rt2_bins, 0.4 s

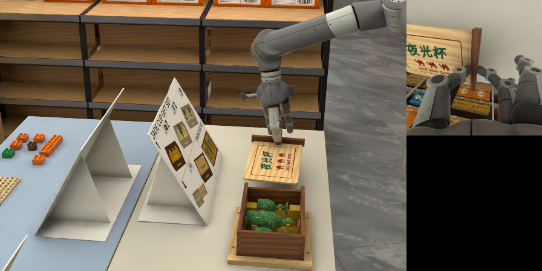R 605 -90 108, -22 10 -97, 36 -91 -18, 8, tips 0 -17 176, 30 95 176, 0 14 177, -30 95 176. Camera -161 1518 951, 49 -76 -43, -84 -54 -1

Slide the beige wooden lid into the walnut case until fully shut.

0 130 129 124 128 130 139 255 128 128 128 128 128 128 128 128 128 128 128 128
